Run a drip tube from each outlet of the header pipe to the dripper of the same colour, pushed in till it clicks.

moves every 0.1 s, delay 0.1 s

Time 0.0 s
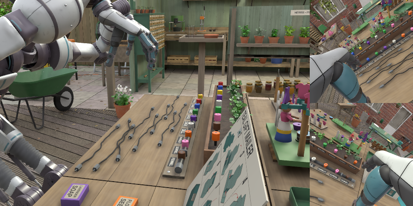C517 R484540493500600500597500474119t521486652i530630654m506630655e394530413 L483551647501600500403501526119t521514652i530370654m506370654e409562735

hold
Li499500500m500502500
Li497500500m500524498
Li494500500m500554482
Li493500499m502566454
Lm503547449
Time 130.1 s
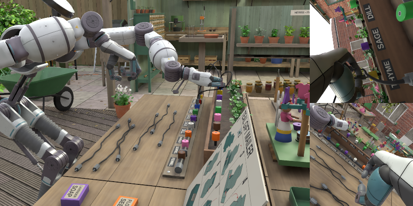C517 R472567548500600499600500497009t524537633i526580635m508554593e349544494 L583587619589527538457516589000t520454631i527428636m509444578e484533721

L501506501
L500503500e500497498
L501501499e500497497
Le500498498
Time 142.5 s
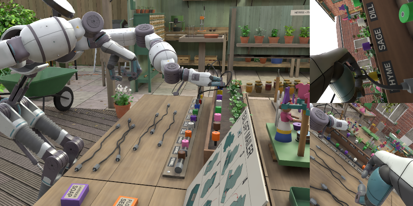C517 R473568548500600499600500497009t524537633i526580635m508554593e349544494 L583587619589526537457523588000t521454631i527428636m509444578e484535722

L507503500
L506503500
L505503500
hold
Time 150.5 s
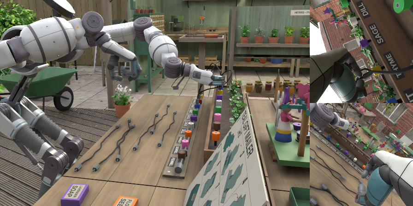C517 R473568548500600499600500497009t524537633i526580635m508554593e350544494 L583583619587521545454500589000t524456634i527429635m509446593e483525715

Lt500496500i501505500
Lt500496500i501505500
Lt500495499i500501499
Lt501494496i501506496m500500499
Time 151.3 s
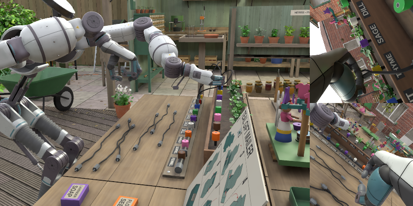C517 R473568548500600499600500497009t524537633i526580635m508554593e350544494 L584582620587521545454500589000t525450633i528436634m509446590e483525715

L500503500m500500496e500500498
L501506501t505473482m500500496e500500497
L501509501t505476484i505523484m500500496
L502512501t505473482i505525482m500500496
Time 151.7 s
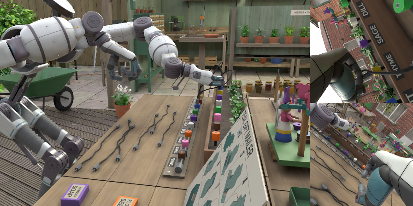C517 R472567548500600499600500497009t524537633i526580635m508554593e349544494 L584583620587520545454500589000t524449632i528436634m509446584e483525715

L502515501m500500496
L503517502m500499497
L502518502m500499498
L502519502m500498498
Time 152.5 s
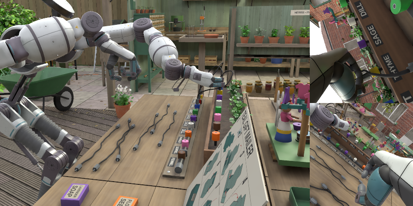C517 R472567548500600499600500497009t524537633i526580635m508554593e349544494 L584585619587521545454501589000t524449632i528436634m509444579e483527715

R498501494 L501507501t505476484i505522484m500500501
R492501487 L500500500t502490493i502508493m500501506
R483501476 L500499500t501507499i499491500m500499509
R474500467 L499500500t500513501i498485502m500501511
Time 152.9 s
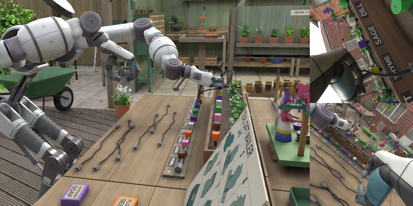C517 R470568544500600499600500497009t524537633i526580635m508554593e343543494 L584584619587521545454500589000t524449632i528435633m509445582e483527715

R468499461501500500500 L492498497t501516503i498484502m499501509e499495498
R466500458 L484496493e499494496
R466500457 L469493490t500503500i499498500m500500502e498489499
R467500459 L455493489i500501500e498488500
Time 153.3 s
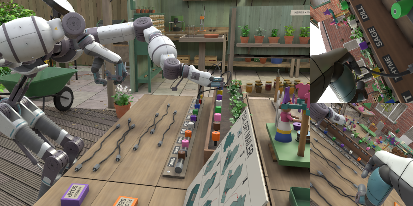C517 R457568527500600500600500497009t524537633i526580635m508554593e321539496 L579583617587521545454500589012t525465634i526419635m508446593e483524714

R470500464 L445490491i500502500e498485501
R475500470 L441489494t500499500e497485501
R483500479 L440489495e497486498
R490500487 L443491494500498501500e497488493
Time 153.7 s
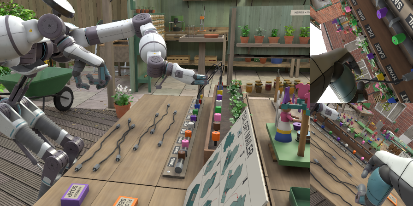C517 R446568513500600500600500497009t524537633i526580635m508554593e309537499 L559580613587521544455500589010t524464633i526420635m509446593e482519715

R496500494 L454491490496494508500e498493490
Re500502500 L465493487492489516500e499499486
R501501500 L475493486489486520500e499501485
L481496485487486521500e500506485
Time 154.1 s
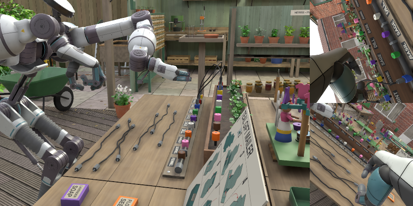C517 R443567510500600500600500497009t524537633i526580635m508554593e306537500 L537576609578537550446500584010t524463633i526421635m509446593e481517710

L486494485485486520500
L489495485485486519500
L491497486484486518500
L492497486483487517500
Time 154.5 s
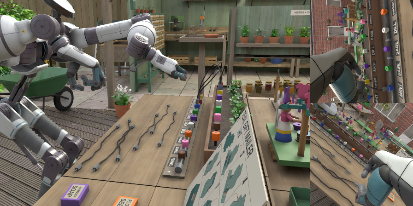C517 R444568510500600500600500497009t524537633i526580635m508554593e306537500 L531576603556564552432500573010t524463633i526421635m509446593e482520707

L493499486482487516500e502514496
L494499487481487515500e502513498
L494499487481486514500
L494501487480487513500
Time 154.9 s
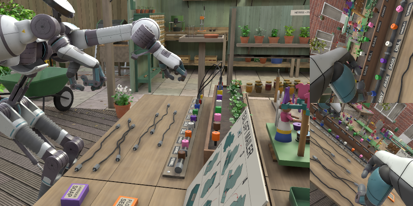C517 R444568510500600500600500497009t524537633i526580635m508554593e306537500 L527576596529587540419500558010t524463633i526421635m509446593e483526705

L493503487479487512500
L493505488479487511500
L492507487478487510500e503524511
L491510487478487509500
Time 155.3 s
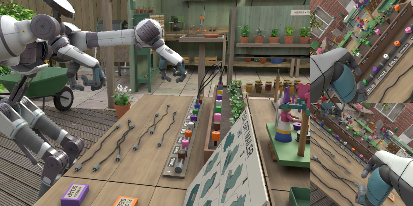C517 R444568510500600500600500497009t524537633i526580635m508554593e306537500 L523577590507599514409500541010t524463633i526421635m509446593e484536708

L491513489481489507500
L493513491484491506500
R500500500 L495513494488493504500
L497509496493496502500
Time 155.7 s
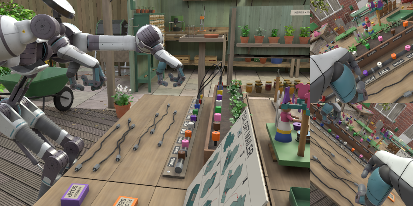C517 R444568510500600500600500497009t524537633i526580635m508554593e307537500 L519583583495599483403500524010t524463633i526421635m509446593e484550713

L498505498497498500500
hold
L500501500
hold
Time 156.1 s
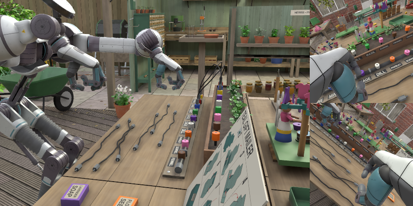C517 R444568510500600500600500497009t524537633i526580635m508554593e307537500 L518584582496598479402500521010t524463633i526421635m509446593e484551713

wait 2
B500498500
B500494500
B501489500
B501483500
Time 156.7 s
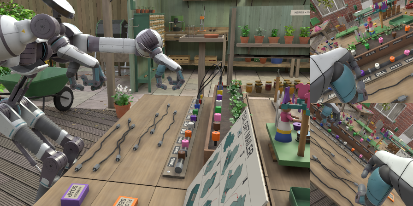C517 R443567509500600500600500497009t524537633i526580635m508554593e306537497 L518585581496598479402500521010t524463633i526421635m509446593e484551711

B501478500
B501473500
B501469499
B501466499
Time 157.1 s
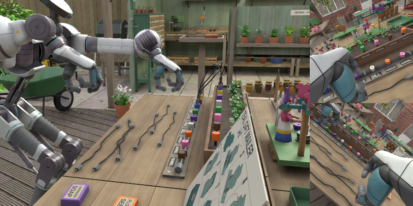C517 R442568500500600500600500497009t524537633i526580635m508554593e305537490 L517585573496598479402500521010t524463633i526421635m509446593e483551704

B502465500
B502464500
B502464500
B501465500
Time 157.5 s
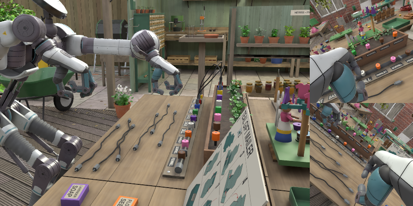C517 R440568485500600500600500497009t524537633i526580635m508554593e303537475 L514585557496598479402500521010t524463633i526421635m509446593e481551689

B501467500
B501470499
B501474499
B501479500
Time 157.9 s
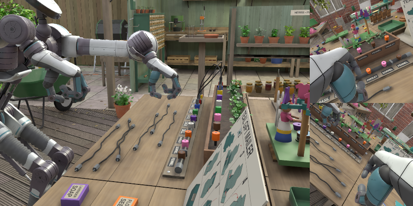C517 R437568471500600500600500497009t524537633i526580635m508554593e300537461 L512585543496598479402500521010t524463633i526421635m509446593e478551674

B501484500
B501490500
hold
hold
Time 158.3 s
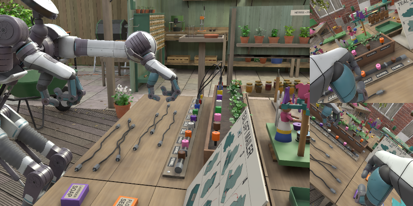C517 R436568463500600500600500497009t524537633i526580635m508554593e299537454 L511585535496598479402500522010t524463633i526421635m509446593e477551667

hold
L499508501
L498518500
L496535501
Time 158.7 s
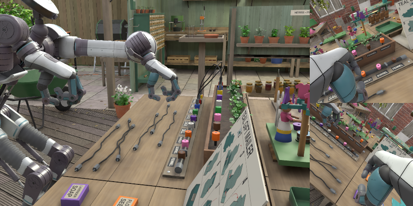C517 R436567464500600500600500497009t524537633i526580635m508554593e299537454 L511586536496598479402500521010t524463633i526421635m509446593e477552667

L495546502e498523505
L495549502e497523505
L496541502e497521504
L496530501e497517502
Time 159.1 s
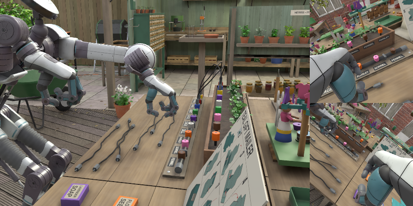C517 R436568464500600500600500497009t524537633i526580635m508554593e299537454 L509605537496598479402500521010t524463633i526421635m509446593e476563669

L497519501e498511501
L499507500e499505500
Le500501500
L500500500
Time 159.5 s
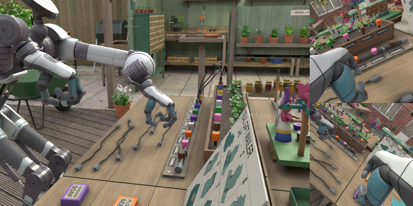C517 R436568463500600500600500497009t524537633i526580635m508554593e299537454 L508612537496598479402500521010t524463633i526421635m509446593e475566670

hold
L500501499
L500504494
L500510488
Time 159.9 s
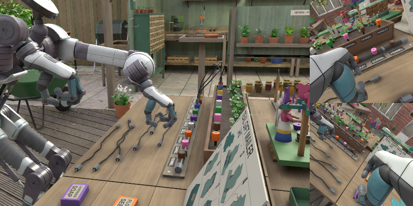C517 R436568464500600500600500497009t524537633i526580635m508554593e299537454 L508612536496598479402500521010t524463633i526421635m509446593e475566670

L499518482500501500500
L499523479
L499524482500501500500e496510484
L500522488e497508490
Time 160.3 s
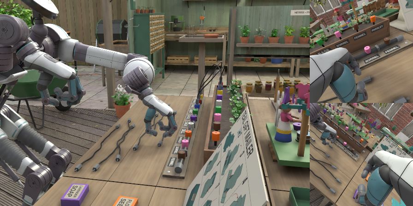C517 R436568463500600500600500497009t524537633i526580635m508554593e299537454 L508620529495598479403500522010t524463633i526421635m509446593e474570663

L500516495
L500510499
L500504500
hold
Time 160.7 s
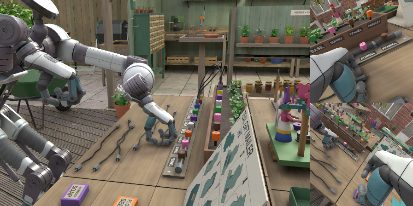C517 R436568464500600500600500497009t524537633i526580635m508554593e299537454 L508627527495598479403500523010t524463633i526421635m509446593e473573660

L500500500
Li500501500
Lt500496500i501505500
hold
Lt500496500i501505500
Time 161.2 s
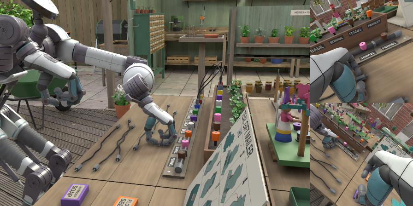C517 R436568463500600500600500497009t524537633i526580635m508554593e299537454 L508627527495598479403500523005t524460633i527424635m509446593e473573660

Lt500497500i500505500
Li500505500
Lt500499499i500503499
Lm500500498
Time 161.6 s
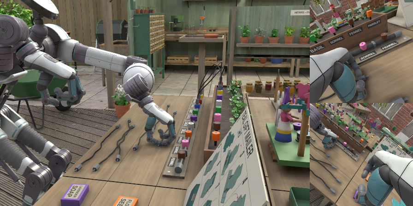C517 R436568463500600500600500497009t524537633i526580635m508554593e299537454 L508627527495598479403500523002t524459634i527428636m509446593e473573660

L500500500t501496498i501504498m500500497
L500497500
L500494500
L500490500m500500499
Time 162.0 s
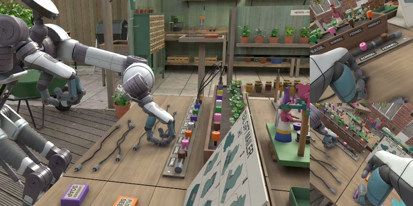C517 R436568463500600500600500497009t524537633i526580635m508554593e299537454 L508625527495598479403500523000t525458633i527429635m509446590e473573660

L500486500t500496499i500503499
L500484500t500495499i500504499m500500499
L500485500t500495498i501505498m500500499e502490501
L500488500t500494498i501506497m500500499e502491500
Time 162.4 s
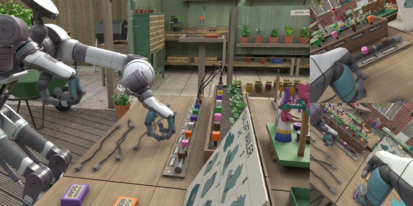C517 R436568463500600500600500497009t524537633i526580635m508554593e299537454 L508619527495598479403500523000t524457633i527429636m509445589e474570660

L500492500t500493498i501507497m500500499e501494500
L500497500t500493497i501508496m500500499
Lt501493497m500500499
hold
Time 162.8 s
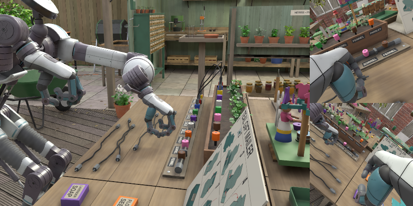C517 R436568463500600500600500497009t524537633i526580635m508554593e299537454 L508617527495598479403500523000t524457633i527429636m509445588e474568660

Lt501492496i502509495m500500499
L500499500t501491496i502510495
L500494500501501500500
L500487501504503499500t501489495i502511494m500500499
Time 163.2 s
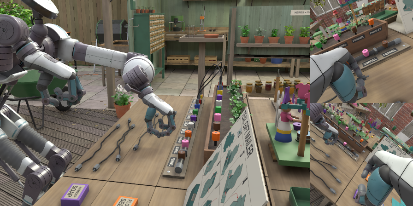C517 R436568463500600500600500497009t524537633i526580635m508554593e299537454 L508616527495598480403500523000t525457633i527429636m509445587e475568660

L501478502509506497500
L502473502515509495500t501488495i503512493m500500498
L503471503518510493500i503513493m500500498e502461480
L504474503519511492500t501488494i502513492m500500497e501459480
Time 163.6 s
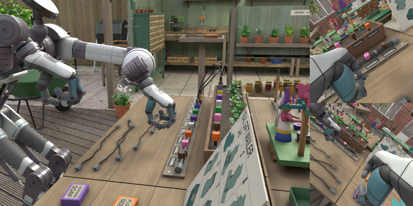C517 R436568463500600500600500497009t524537633i526580635m508554593e299537454 L509606529500600499406500534000t525456633i529429636m509445585e476556654

L507477505519512491500t501487494i501514492m500500497
L508480507519512491500t501487493i501514491
L510483509519512490500t501486493i502515491
L510487509519512489500m500499498
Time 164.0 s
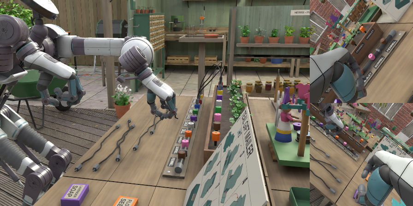C517 R436568463500600500600500497009t524537633i526580635m508554593e299538454 L512598532513597523413500549000t524456633i527429636m509445582e476545649

L511490509518512487500m500499497e497477493
L512493510517512487500e497476494
L513496511516512486500
L513498512515512486500
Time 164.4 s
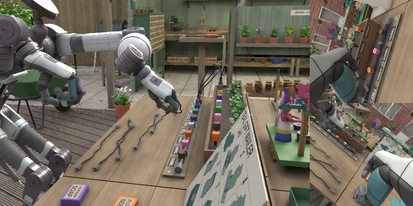C517 R436568463500600500600500497009t524537633i526580635m508554593e299537454 L519593538538581544424500565000t524456633i527429636m509444579e474533645

L514500513515512485500
L515502514515512484500
L515504514514512484500
L515505515512512484500e500488506
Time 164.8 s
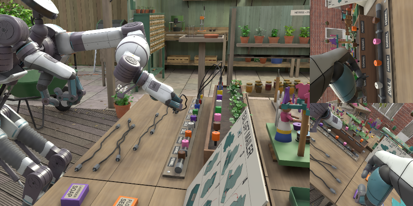C517 R436568463500600500600500497009t524537633i526580635m508554593e299537454 L525593543560562551435500576000t524456633i527429636m509444579e474529647

L517507515511512483500
L519509516511512482500
L520515516510511483500m500500499e504509513
L520518515508510485500t502487494e506522516
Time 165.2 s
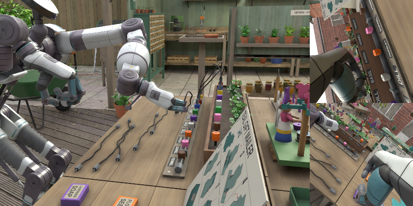C517 R436568463500600500600500497009t524537633i526580635m508554593e299537454 L534595550581535547450500586000t524456633i527429636m509444579e474526650

L518522511505507490500t502485493i503516490e507535518
L515522507503504494500t502482491i504519488e505536514
L509518503t502479489i503521485e502524505
L505510501t502478488i502523484e501512502
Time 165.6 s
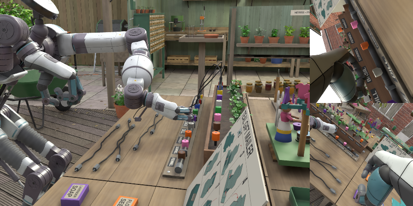C517 R436568464500600500600500497009t524537633i526580635m508554593e299538454 L541603554588520542457499590000t525456634i529430636m509444579e477538657

L501505500t503479489i504522485e500504499
L501502500t502483491i503518488m500499499e500502500
Lt502485492i503516489e500499500
Lt502487493i503515490
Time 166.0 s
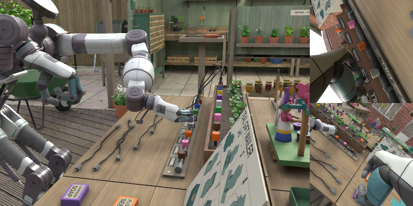C517 R436568463500600500600500497009t524537633i526580635m508554593e299537454 L542605554589520542457500590000t524456633i528429636m509444578e477541657

hold
Lm500501501
hold
hold
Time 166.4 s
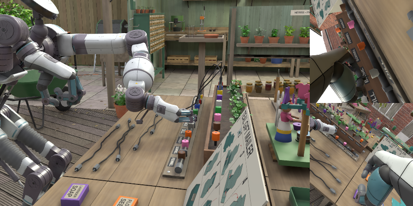C517 R436568463500600500600500497009t524537633i526580635m508554593e299538454 L542605554589520542457500590000t525456633i527430636m509444578e477541657

L501502500
L503503499
L503504499
L501504500
L499504501
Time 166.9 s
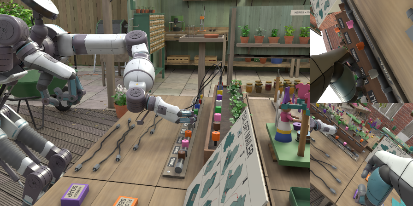C517 R436568463500600500600500497009t524537633i526580635m508554593e299538454 L543606554589520542457500590000t525456633i527430636m509444579e477542657

L498503501
L496503500t502485493i503516489
L494503500t502482491i504519487
L494503501t503480489i504521485
